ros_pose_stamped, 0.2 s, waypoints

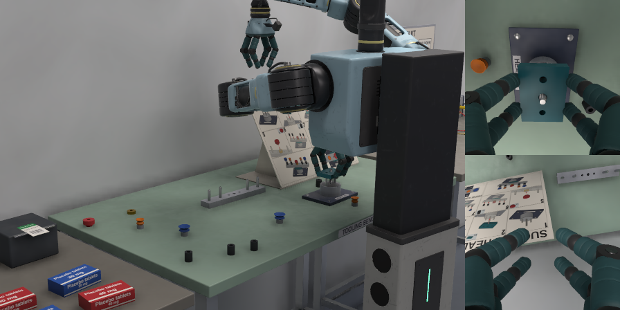R 523 -40 373, 0 0 -100, 0 100 0, 27, tips 19 -21 131, 19 22 131, -19 22 131, -19 -21 131. L 273 -107 81, 0 1 -100, 98 18 0, 45, tips 19 31 130, 19 -30 131, -19 -30 130, -19 31 131. Base. Camera -1041 1230 602, 78 -58 -25, -60 -80 0
right_pose: {position: {x: 0.5230, y: -0.0396, z: 0.3731}, orientation: {x: 0.000, y: -1.000, z: 0.000, w: 0.001}}
right_gripper: {position: 0.0265}
right_thumb: {thumb_x: 0.0186, thumb_y: -0.0212, thumb_z: 0.1312}
right_index: {index_x: 0.0186, index_y: 0.0215, index_z: 0.1313}
right_middle: {middle_x: -0.0186, middle_y: 0.0215, middle_z: 0.1313}
right_ring: {ring_x: -0.0186, ring_y: -0.0213, ring_z: 0.1312}
left_pose: {position: {x: 0.2733, y: -0.1069, z: 0.0805}, orientation: {x: -0.640, y: -0.768, z: -0.001, w: 0.004}}
left_gripper: {position: 0.0447}
left_thumb: {thumb_x: 0.0186, thumb_y: 0.0309, thumb_z: 0.1303}
left_index: {index_x: 0.0186, index_y: -0.0300, index_z: 0.1306}
left_middle: {middle_x: -0.0186, middle_y: -0.0302, middle_z: 0.1304}
left_ring: {ring_x: -0.0186, ring_y: 0.0305, ring_z: 0.1305}
base: {forward: 0.0000, left: 0.0000, turn_left: 0.000}

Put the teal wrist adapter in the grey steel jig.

right_pose: {position: {x: 0.5229, y: -0.0400, z: 0.3732}, orientation: {x: 0.000, y: -1.000, z: 0.001, w: 0.001}}
right_gripper: {position: 0.0270}
right_index: {index_x: 0.0186, index_y: 0.0219, index_z: 0.1313}
right_middle: {middle_x: -0.0186, middle_y: 0.0219, middle_z: 0.1313}
right_ring: {ring_x: -0.0186, ring_y: -0.0211, ring_z: 0.1313}
left_pose: {position: {x: 0.2738, y: -0.1068, z: 0.0584}, orientation: {x: -0.647, y: -0.763, z: -0.001, w: 0.002}}
left_gripper: {position: 0.0302}
left_thumb: {thumb_x: 0.0186, thumb_y: 0.0206, thumb_z: 0.1289}
left_index: {index_x: 0.0186, index_y: -0.0131, index_z: 0.1269}
left_middle: {middle_x: -0.0186, middle_y: -0.0123, middle_z: 0.1263}
left_ring: {ring_x: -0.0186, ring_y: 0.0134, ring_z: 0.1269}
base: {forward: 0.0007, left: 0.0000, turn_left: -0.001}
